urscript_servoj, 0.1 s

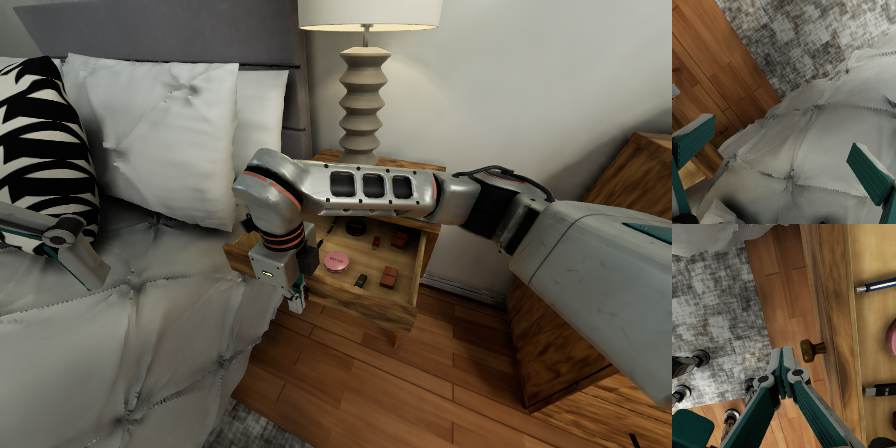R joints 129 19 -78 103 -141 126 -7, 628 -57 46, 0 0 -100, 70 -71 0, 0. L joints 169 42 -89 110 164 -127 116, 582 208 269, 0 0 -100, 0 100 0, 144. Torso joints 14. Camera 364 -33 453, 72 -30 -62, -38 -92 0
servoj([2.2491, 0.3348, -1.3566, 1.7908, -2.4666, 2.1956, -0.1284]) # right
rq_move(255) # right
servoj([2.9481, 0.7319, -1.5582, 1.9263, 2.8549, -2.2082, 2.0310]) # left
rq_move(0) # left
set_torso([0.014])

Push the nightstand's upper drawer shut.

servoj([2.2428, 0.3777, -1.3618, 1.7613, -2.4591, 2.1634, -0.1810]) # right
rq_move(253) # right
servoj([2.9465, 0.7299, -1.5586, 1.9246, 2.8539, -2.2078, 2.0305]) # left
